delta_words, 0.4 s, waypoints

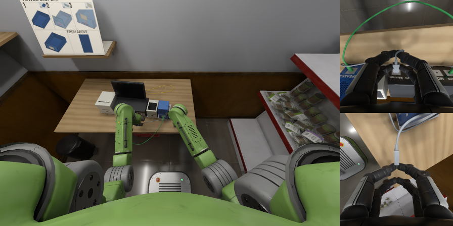R 71 711 371, 12 95 29, 37 -32 87, 0, tips 18 -6 145, 18 8 146, -18 5 145, -18 -4 145. L -225 737 385, 5 97 25, -99 2 12, 0, tips 19 4 146, 18 -5 147, -18 -13 146, -18 13 146. Base. Camera 809, 0 84 54, 100 0 0

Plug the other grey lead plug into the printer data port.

R left 45 down 1 away 5 tipaway 9 ccw 34t500527483i500462473m500464473r500536472 L left 1 down 34 away 19 tipleft 1t500472480i500541468m500541472r500459473 B500500500
